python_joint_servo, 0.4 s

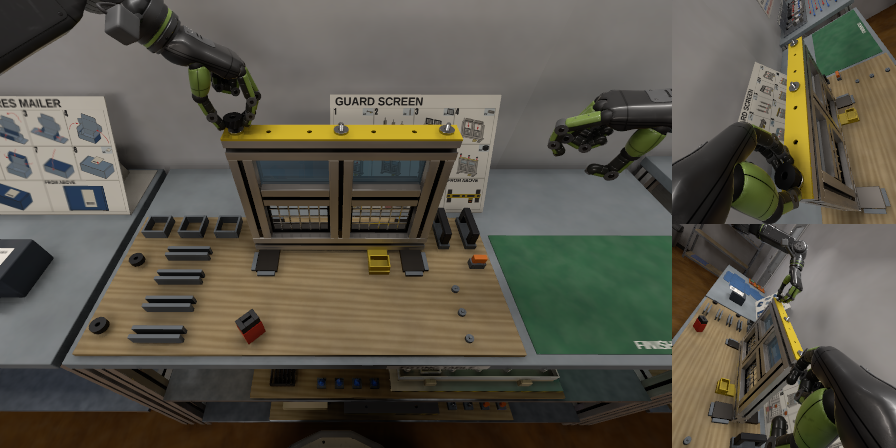R joints 78 75 -61 85 135 -77 -60, 463 -340 343, 12 32 -94, 32 88 35, 25, tips 16 19 106, 17 75 108, 6 44 74, -10 40 66, -22 39 59. L joints 105 40 -90 71 119 -72 -35, 570 171 355, 0 0 -100, -40 91 0, 25, tips 16 -27 124, 24 -67 125, 6 -67 125, -10 -43 56, -22 -41 51. Torso joints 460. Base. Head 0 49. Camera 102 -1 626, 66 0 -75, 0 -100 0
right.servo_j([1.369, 1.317, -1.072, 1.490, 2.350, -1.338, -1.040])
right.gripper.move(0.025)
right.move_thumb(0.016, 0.019, 0.106)
right.move_index(0.017, 0.075, 0.108)
right.move_middle(0.006, 0.044, 0.074)
right.move_ring(-0.010, 0.040, 0.066)
right.move_little(-0.022, 0.039, 0.059)
left.servo_j([1.835, 0.699, -1.577, 1.243, 2.074, -1.254, -0.614])
left.gripper.move(0.025)
left.move_thumb(0.016, -0.027, 0.124)
left.move_index(0.024, -0.067, 0.125)
left.move_middle(0.006, -0.067, 0.125)
left.move_ring(-0.010, -0.043, 0.056)
left.move_little(-0.022, -0.041, 0.051)
torso.move(0.460)
base.move(0.000, 0.000, 0.000)
head.move(0.000, 0.849)

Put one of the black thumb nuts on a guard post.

right.servo_j([1.369, 1.319, -1.072, 1.493, 2.351, -1.337, -1.040])
right.move_thumb(0.016, 0.019, 0.107)
right.move_middle(0.006, 0.044, 0.073)
right.move_ring(-0.010, 0.040, 0.065)
right.move_little(-0.021, 0.039, 0.059)
left.servo_j([1.760, 0.407, -1.447, 0.680, 2.192, -1.779, -1.404])
left.gripper.move(0.010)
left.move_thumb(0.015, -0.034, 0.123)
left.move_index(0.023, -0.064, 0.124)
left.move_middle(0.006, -0.064, 0.124)
left.move_little(-0.021, -0.041, 0.051)
